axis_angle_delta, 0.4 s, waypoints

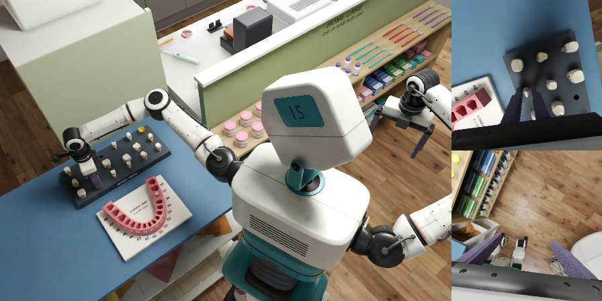R 412 -155 293, 0 0 -100, 0 -100 0, 128. L -107 726 52, 0 1 -100, 49 87 0, 23. Base. Camera -471 -140 1235, 50 35 -79, 54 -84 -4

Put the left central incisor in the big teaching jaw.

left position: 0.0 0.0 0.4; gripper: 0.0
